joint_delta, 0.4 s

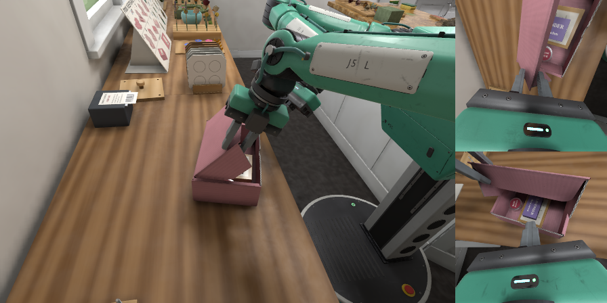R joints 100 36 -94 133 51 -81 89, 529 -59 939, 69 19 -69, 24 -97 -3, 0. L joints 121 23 -114 97 98 -66 -31, 647 58 971, 37 -6 -93, -91 20 -37, 27. Torso joints 492. Base. Camera 740 443 1310, -15 -73 -67, -99 16 5

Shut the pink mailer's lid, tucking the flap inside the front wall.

R442500553433534596554501 L486475518421577441425499 B500500500
